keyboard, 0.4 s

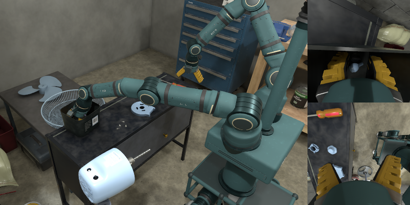R 245 730 1246, 3 100 6, 90 0 -44, 87. L -344 869 993, -40 91 -6, -77 -30 56, 43. Camera 1614, 4 59 81, 100 -6 0

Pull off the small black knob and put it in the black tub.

L> r11 x2
